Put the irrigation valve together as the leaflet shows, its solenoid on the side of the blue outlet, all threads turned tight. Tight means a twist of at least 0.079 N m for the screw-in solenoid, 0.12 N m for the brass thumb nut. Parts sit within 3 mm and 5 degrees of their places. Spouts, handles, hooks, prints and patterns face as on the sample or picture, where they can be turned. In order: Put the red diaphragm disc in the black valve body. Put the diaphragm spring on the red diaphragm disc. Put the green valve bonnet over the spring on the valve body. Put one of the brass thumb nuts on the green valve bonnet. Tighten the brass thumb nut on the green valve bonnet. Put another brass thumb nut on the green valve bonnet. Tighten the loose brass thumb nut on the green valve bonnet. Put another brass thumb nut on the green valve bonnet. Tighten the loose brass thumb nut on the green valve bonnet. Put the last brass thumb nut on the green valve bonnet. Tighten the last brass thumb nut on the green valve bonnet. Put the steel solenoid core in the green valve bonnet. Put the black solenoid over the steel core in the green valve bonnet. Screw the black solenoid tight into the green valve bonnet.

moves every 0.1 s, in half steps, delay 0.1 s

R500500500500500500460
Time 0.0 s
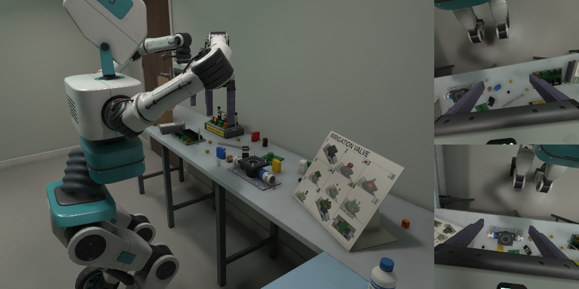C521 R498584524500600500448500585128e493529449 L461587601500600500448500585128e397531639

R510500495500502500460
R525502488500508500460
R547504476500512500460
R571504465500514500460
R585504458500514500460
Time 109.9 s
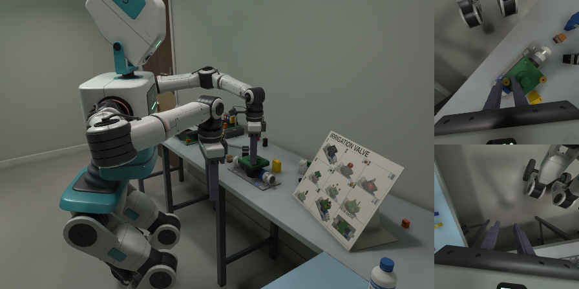C521 R491622455500600500479500598039e443557397 L531634538500600500508500600025e488559599

L500500500500460500500e499490497
L500500500500426500500
L500500500500412500500
L500500500500408500500
L500500500500408500500
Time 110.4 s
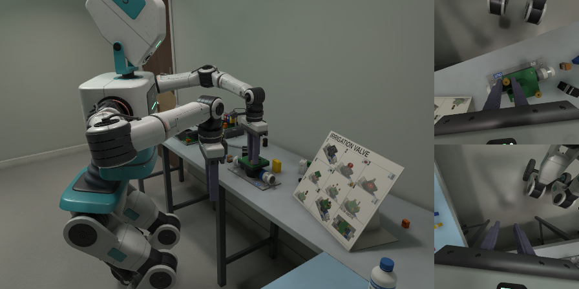C521 R490622455500600500479500598039e443557397 L531634538500600500446500584025e487557599

L500500500500408500500
L500500500500408500500
L500500500500416500500
L500500500500448500500
hold
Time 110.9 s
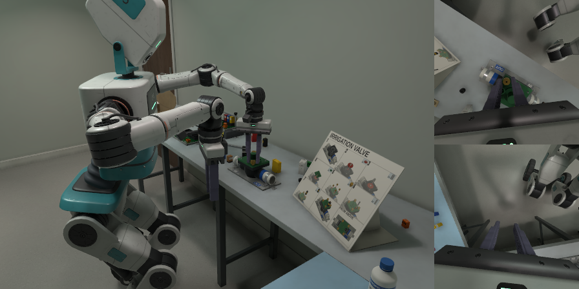C521 R491622455500600500479500598039e443557397 L531634538500600500403500524025e487556598

L500500500500498500500
L500500500500500500489
hold
hold
hold
hold
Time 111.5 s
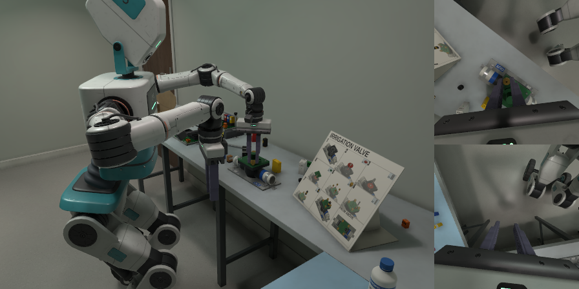C521 R490622455500600500479500598039e443557397 L531634538500600500403500523019e487556598

hold
L500500500500506500495
L500500500500540500500e501494496
L500500500500574500500
L500500500500588500500
L500500500500592500500
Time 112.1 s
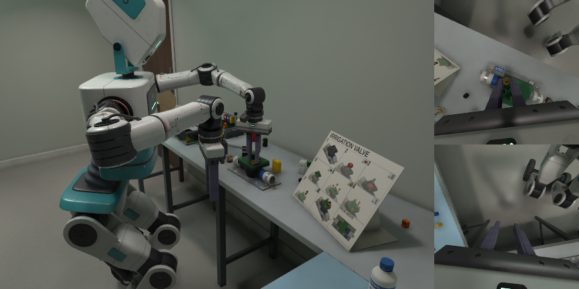C521 R491622455500600500479500598039e443557397 L531634538500600500418500558019e487556598

L498500499500592500500
L497500501500592500500
L497500501500592500500
L497500501500584500510
L497500501501552503507
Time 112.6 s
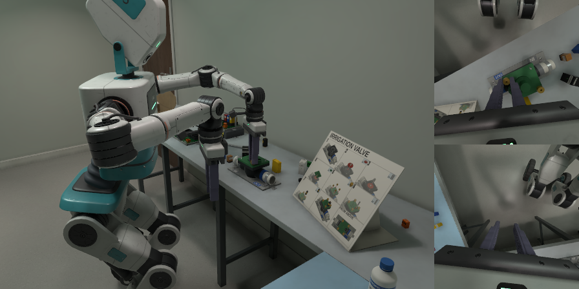C521 R491622455500600500479500598039e443557397 L531634538500600500492500600019e487558599

L498500503501518503500
hold
L500500500500492500500
L501500498500460500500
L500500500500426500500
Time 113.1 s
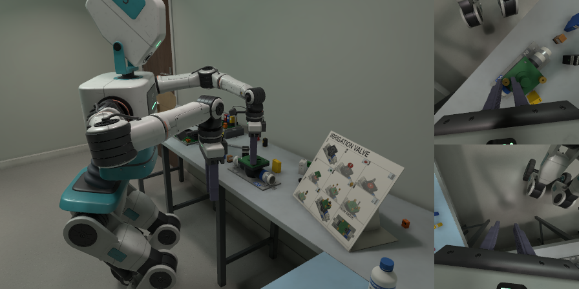C521 R491622455500600500479500598039e443557397 L531634538499600500501500600026e488558599

L500500500500412500500
L500500500500408500500e499488497
L500500500500408500500
L500498500501408498500
L498500499500408500500
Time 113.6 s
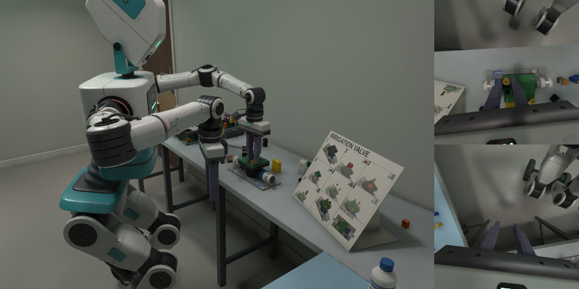C521 R491622455500600500479500598039e443557397 L531634538500600500426500567026e487556598

L498500499500416500500
L502500501500448500500
hold
L500500500500498500500
L500500500500500500489
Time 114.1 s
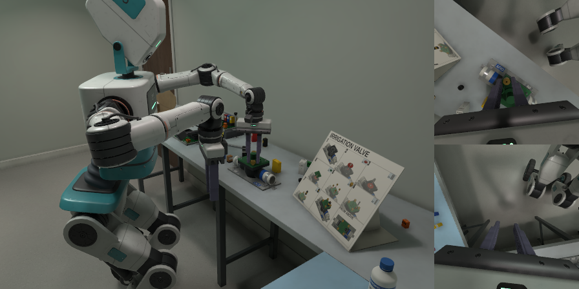C521 R490622455500600500479500598039e443557397 L531634538500600500403500523026e487555598

hold
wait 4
L500500500500500500495
hold
hold
L500500500500540500500
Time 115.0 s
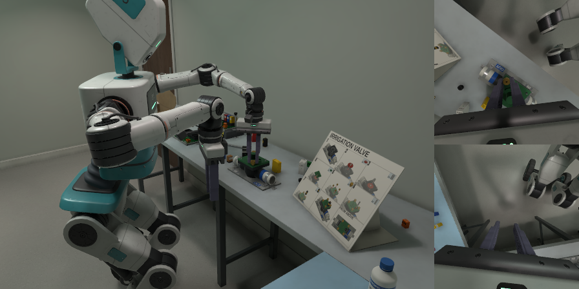C521 R491622455500600500479500598039e443557397 L531634538500600500403500523018e487555598

L500500500500578500500
L500500500500590500500
L500500500500592500500
L498500499500592500500e499500502
L497500501500592500500
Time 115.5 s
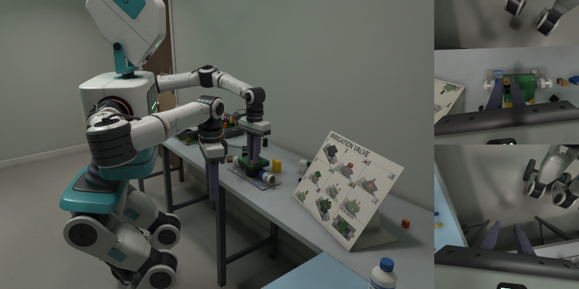C521 R491622455500600500479500598039e443557397 L531634538500600500451500587018e487557599

L497500501500592500500
L497500501499584502510
L499500502501552503507
L499500502502518501500
hold
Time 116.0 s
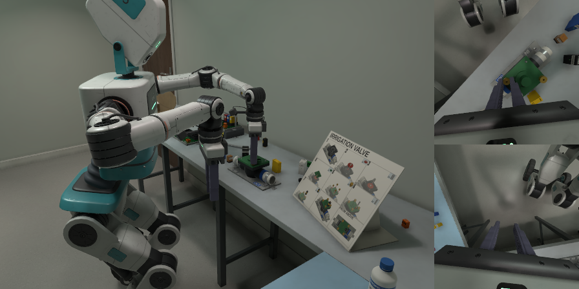C521 R491622455500600500479500598039e443557397 L531634538500600500508500600028e488558599

L499500502500492500500
L499500502500460500500
L500500500500426500500
L500500500500410500500
L500500500500408500500
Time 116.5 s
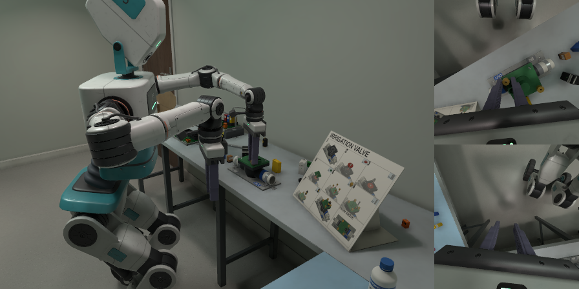C521 R491622455500600500479500598039e443557397 L531634538500600500461500592025e487558599

L500500500500408500500e498488499
L500500500500408500500
L501500498500410500500
L500500500500416500500
L500500500500448500500
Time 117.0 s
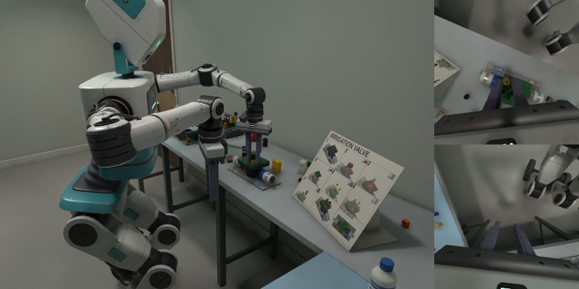C521 R491622455500600500479500598039e443557397 L531634538499600500405499531025e487555598

L500500500500482500500
hold
L500500500500500500489
hold
hold
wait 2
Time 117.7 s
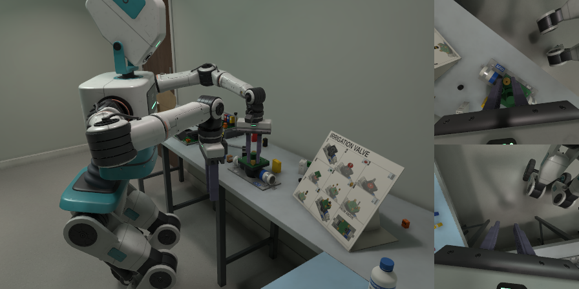C521 R490622455500600500479500598039e443557397 L531634538499600500403499523019e487555598

L500500500
L500500500500508500495
L500500500500540500500
L500500500500574500500
L500500500500588500500
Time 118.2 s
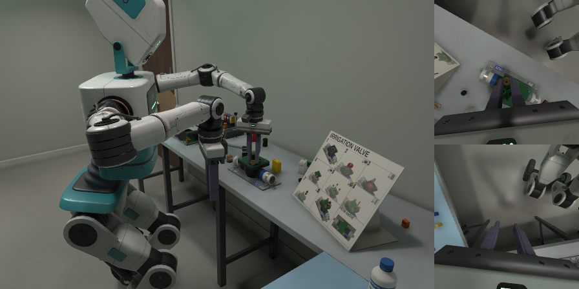C521 R491622455500600500479500598039e443557397 L531634538499600500414499551018e487556598

L500500500500590500500
L499500502500592500500
L499500502500592500500e498502506
L499500502500592500500
L499500502499586502510
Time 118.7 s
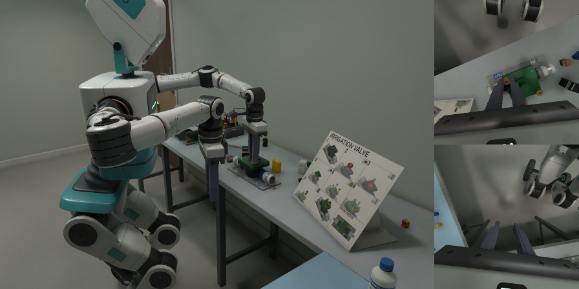C521 R491622455500600500479500598039e443557397 L531634538500600500484500599018e488558599

L498500503499552502507
L498500503500516500500
hold
L500500500500494500500
L500500500500460500500
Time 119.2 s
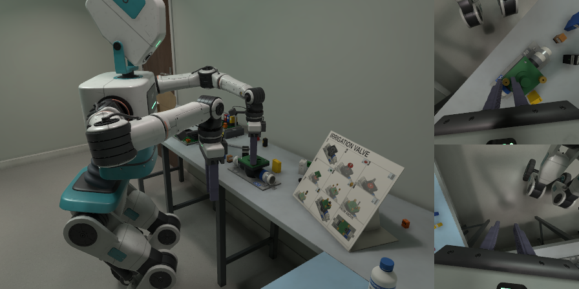C521 R491622455500600500479500598039e443557397 L531634538500600500506500600025e487559599

L500500500500426500500
L500500500500412500500
L500500500502408501500e498490496
L500500500500408500500
L501500498500408500500
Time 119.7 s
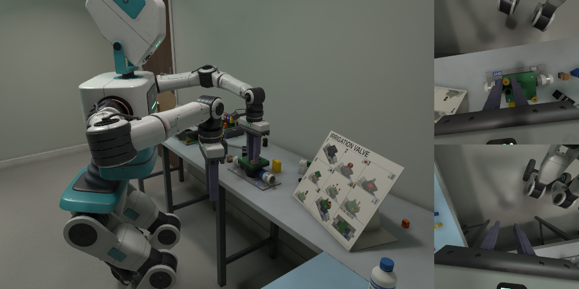C521 R490622455500600500479500598039e443557397 L531634538500600500432500573025e487557599

L500500500500408500500
L500500500500416500500
L500498500500448500500
L500500500500482500500
hold
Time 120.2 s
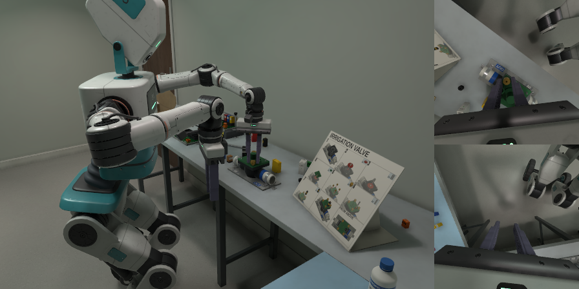C521 R491622455500600500479500598039e443557397 L531634538500600500403500523025e487556598

L500500500500500500485
L500500500
hold
hold
L500500500500508500500
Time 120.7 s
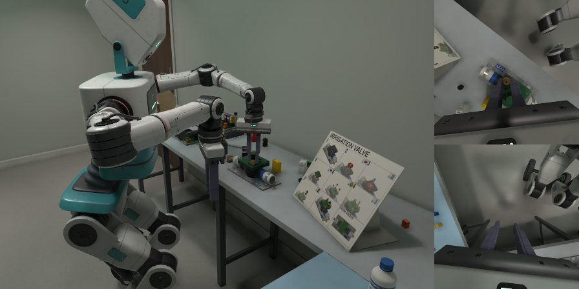C521 R490622455500600500479500598039e443557397 L531634538500600500403500523018e487556598

L500500500500540500500e499498502
L500500500500574500500
L500500500500588500500
L500500500500590500500
L498500499500592500500
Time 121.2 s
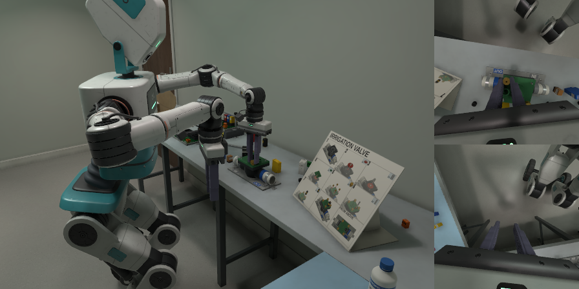C521 R491622455500600500479500598039e443557397 L531634538500600500436500577018e487557598

L497500501500592500500
L497500501500592500500
L497500501499586502500
L496500502499552502500
hold
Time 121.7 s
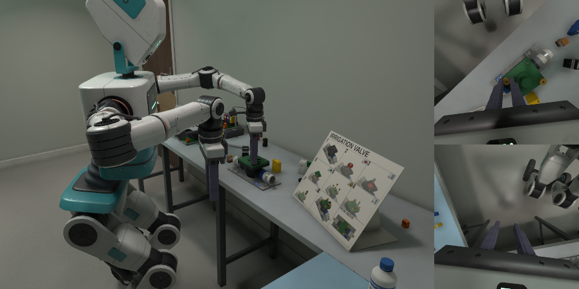C521 R491622455500600500479500598039e443557397 L531634538500600500507500600018e488559599

L498500503502502501500
hold
hold
L498500503502500501510
L498500503502500501507
hold
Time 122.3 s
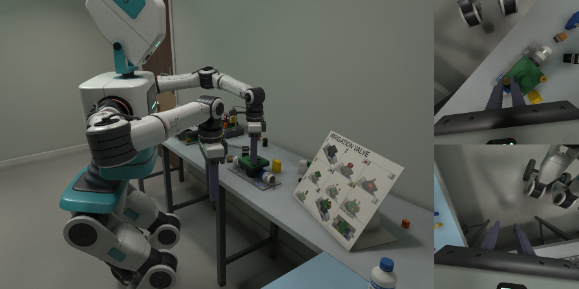C521 R491622455500600500479500598039e443557397 L531634538500600500509500600018e488559599

hold
L500500500500492500500
L500500500500458500500e499490497
L500500500500424500500
L501498498500412500500
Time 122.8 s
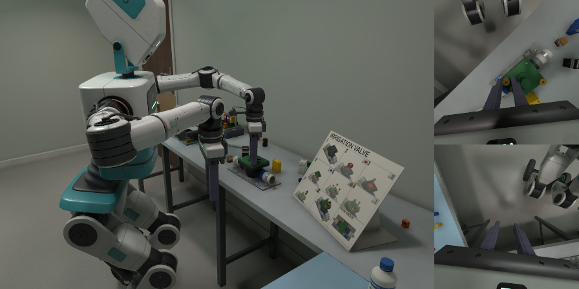C521 R490622455500600500479500598039e443557397 L531634538500600500486500599025e487558599

L499500497500410500500
L500500500500408500500
L500500500500408500500
L500500500500408500500
L500500500500416500500
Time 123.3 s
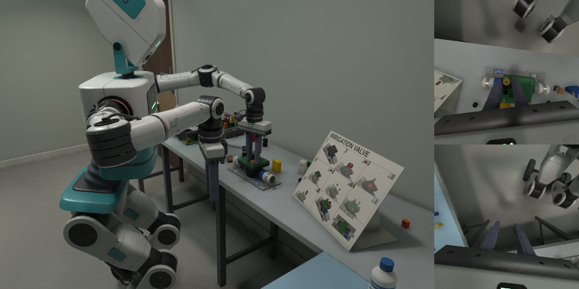C521 R491622455500600500479500598039e443557397 L531634538500600500415499553025e487556598

L500500500500448500500
L500500500
L500500500500498500500
L500500500500500500485
hold
hold
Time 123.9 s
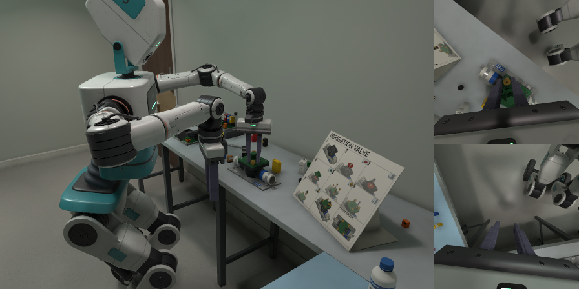C521 R491622455500600500479500598039e443557397 L531634538499600500403499523025e487556598

hold
hold
hold
L500500500498506499500
L500500500498540499500e500494500
L500500500500574500500
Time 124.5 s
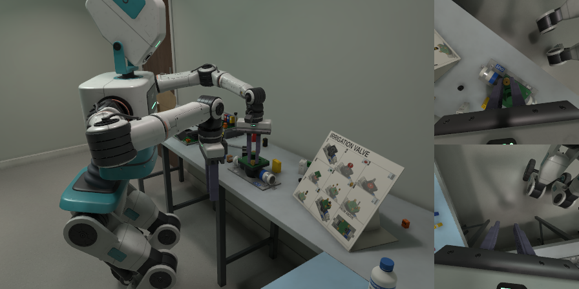C521 R491622455500600500479500598039e443557397 L531634538499600500404500529018e487555598

L500500500501588498500
L500500500500592500500
L500500500500592500500
L500500500500590500500
L500500500500592500500
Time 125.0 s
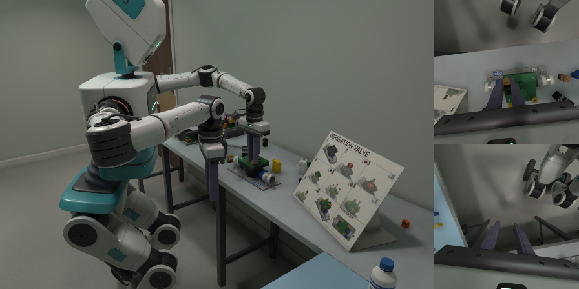C521 R491622455500600500479500598039e443557397 L531634538500600500459500591018e487558599

L500500500500586500500
L499500502500552500500
hold
L499500502500502500500
hold
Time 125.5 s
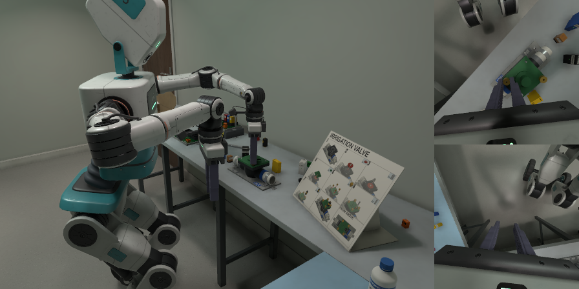C521 R491622455500600500479500598039e443557397 L531634538500600500508500600018e488559599

L499500502500500500510
L499500502500498500507
hold
hold
L500500500500494500500
L501500498500462500500
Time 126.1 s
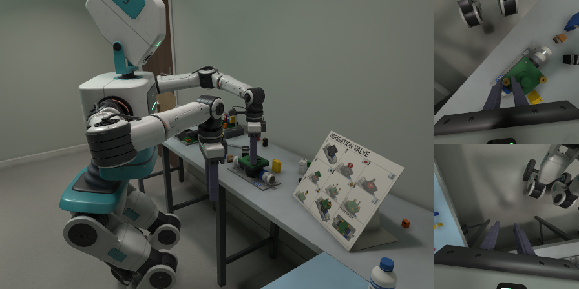C521 R490622455500600500479500598039e443557397 L531634538500600500507500600025e487559599

L501500498500426500500
L500500500500410500500
L500500500500408500500e498490499
L498500499500408500500
L500500500500408500500
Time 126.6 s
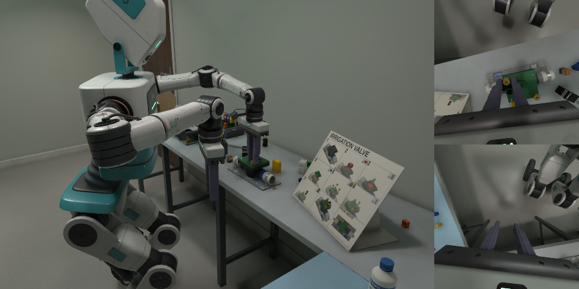C521 R491622455500600500479500598039e443557397 L531634538500600500439500579025e487557598

L500500500500408500500
L500500500500416500500
L500500500500448500500
L500500500
hold
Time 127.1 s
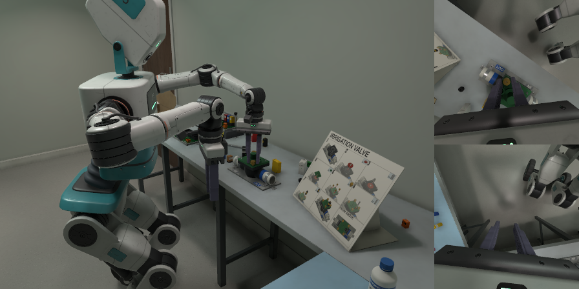C521 R490622455500600500479500598039e443557397 L531634538500600500403499523025e487556598

L500500500500500500485
hold
hold
hold
hold
hold
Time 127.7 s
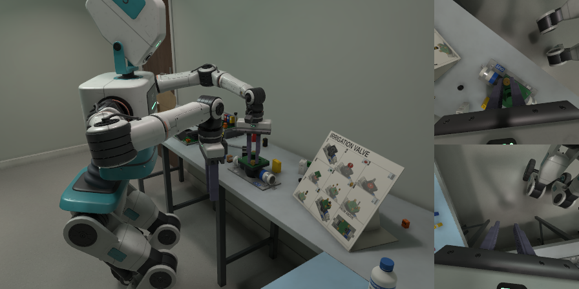C521 R490622455500600500479500598039e443557397 L531634538499600500403499523018e487556598

L500500500500506500500
L500500500498540499500e500494500
L500500500498574499500
L500500500500588500500
L500500500500592500500
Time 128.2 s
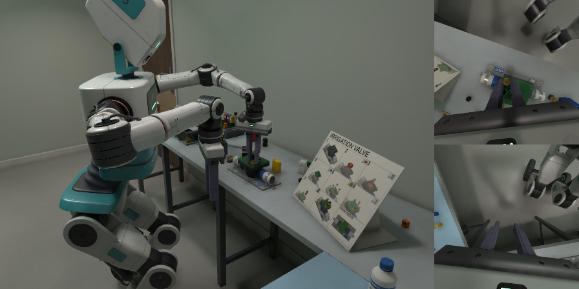C521 R491622455500600500479500598039e443557397 L531634538500600500424500565018e487556598

L500500500500592500500
L500500500500592500500
L500500500500592500500
L500500500500584500500
L500500500500552500500
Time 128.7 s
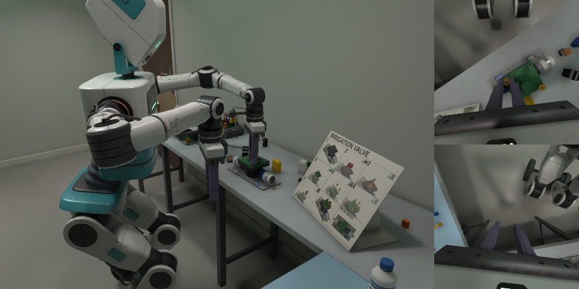C521 R491622455500600500479500598039e443557397 L531634538500600500500500600018e488559599

L500500500500518500500
hold
hold
L499500502500500500510
L499500502500500500507
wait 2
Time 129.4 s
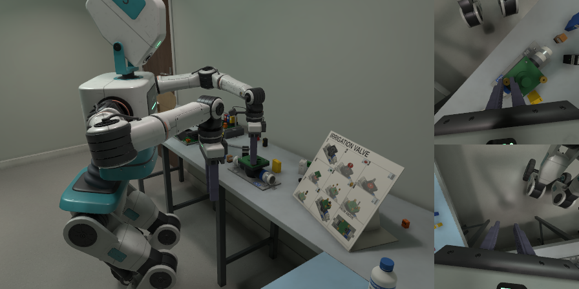C521 R491622455500600500479500598039e443557397 L531634538500600500507500600027e488559599

L500500500500478500500
L501500498500440500500
L501500498500414500500
L500500500500406500500e499488497
L498500499500428500500
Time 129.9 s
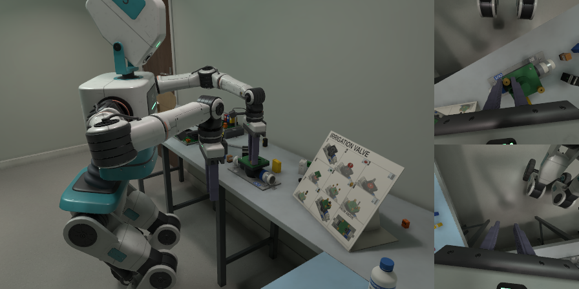C521 R491622455500600500479500598039e443557397 L531634538500600500460500592025e487557598

L498498499500466500500
L500500500
hold
L500500500500500500486
hold
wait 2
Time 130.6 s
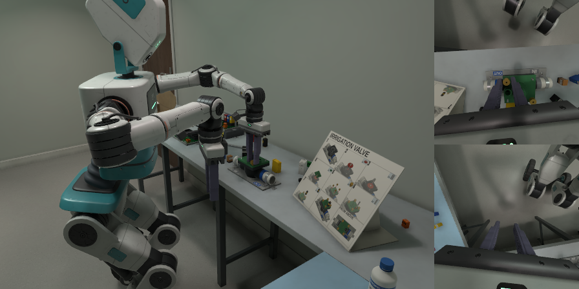C521 R490622455500600500479500598039e443557397 L531634538500600500439499579025e487557598

hold
hold
L500500500500518500500
L500500500500548500500
L500500500500550500500
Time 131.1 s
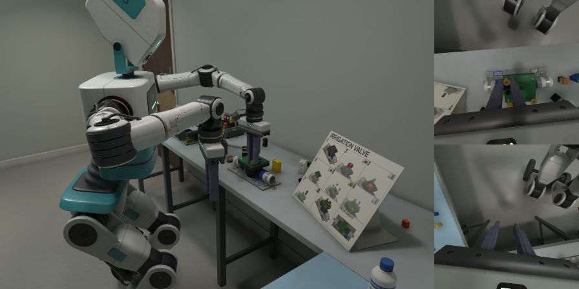C521 R491622455500600500479500598039e443557397 L531634538500600500447500585019e487557598

L500500500500526500500
L500500500500506500490
hold
hold
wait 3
L500500500500546500500
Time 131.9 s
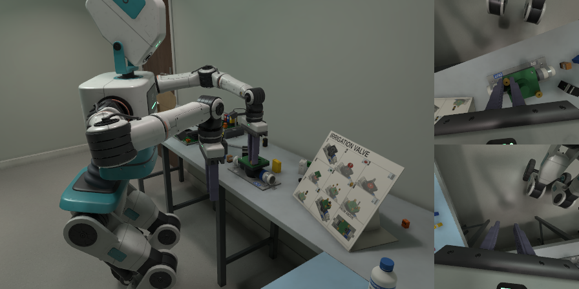C521 R491622455500600500479500598039e443557397 L531634538500600500463500593018e487558598

L500500500500586500500
L500500500500562500500
L500500500500522500500
hold
hold
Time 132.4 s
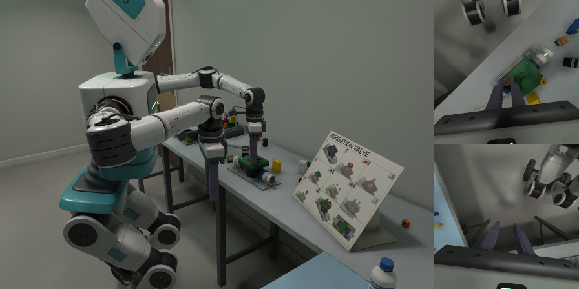C521 R491622455500600500479500598039e443557397 L531634538500600500503500600018e488559599

L500500500500502500510
L500500500500502500507
hold
hold
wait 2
L499490502
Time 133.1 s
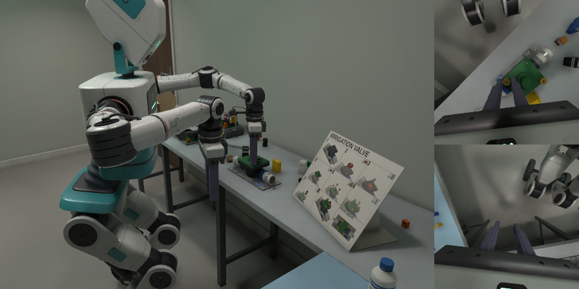C521 R490622455500600500479500598039e443557397 L531634538500600500503500600025e488559599

L498472503
L488456518500500500515
L473446545
L461454568500492500500
L449478581500478500500e468472589
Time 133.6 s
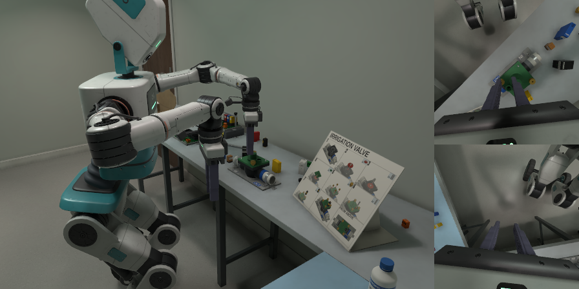C521 R490622455500600500479500598039e443557397 L525623547501600500501500600040e484552610

L444494590501468503500
L443500592501464503500
L443502592499464502500
L443502592501466503500
L444500593501464503500
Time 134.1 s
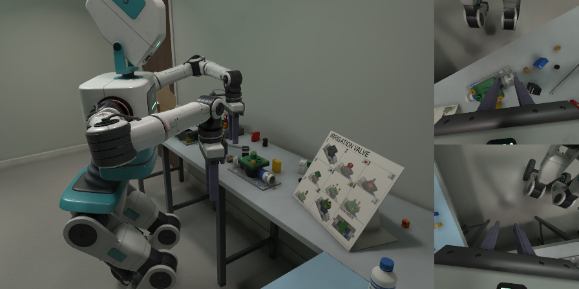C521 R490622455500600500479500598039e442557397 L510622572500600500470500595040e471550637

L444500593502464501500
L444500593502466501500e421506573
L443502592501464503500e416508567
L443502592501464503500
L444504593502466501500
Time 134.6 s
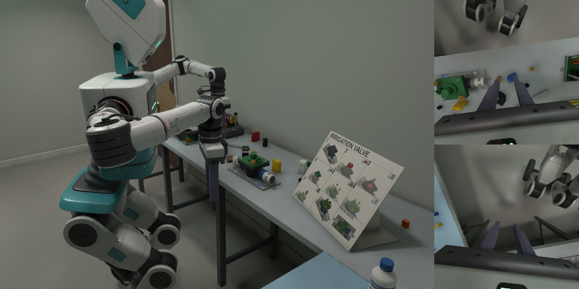C521 R491622455500600500479500598039e442557397 L494622598500600500439501579040e447553657

L448518588502466501500
L451540578501466503500
L462564561501466503500
L478586538502464501500
L489584517502464501500
